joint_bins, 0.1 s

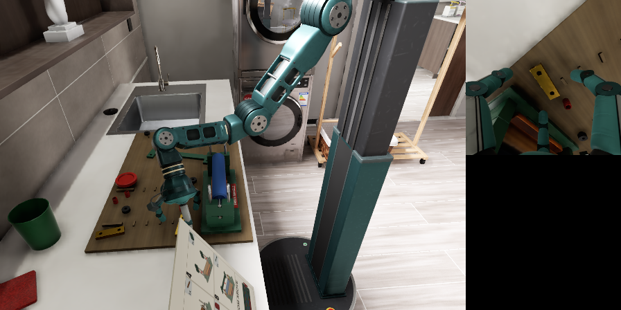R joints -18 33 62 40 -95 91, 512 212 50, 0 0 -100, 35 -94 0, 106, tips 0 -65 153, 51 30 153, -51 29 152. Torso joints 835. Base. Camera 409 816 672, -7 -83 -56, -100 10 -2

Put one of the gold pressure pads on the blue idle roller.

128 128 128 128 128 128 149 128 130 128 126 127 128 130 127 128 128 128 128 128
